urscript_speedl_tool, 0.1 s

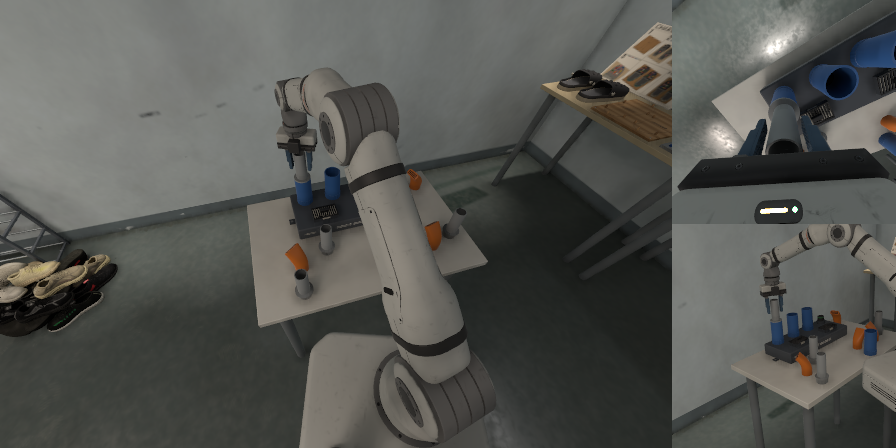R -114 536 661, 0 100 -1, 99 0 -14, 49. Base. Camera 753, 0 79 62, 100 0 0

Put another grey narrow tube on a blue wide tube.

speedl(in_tool([0.001, -0.001, -0.215, 0.00, 0.00, 0.00]), a=5)
rq_move(141)
set_base([0.000, 0.000, 0.00])
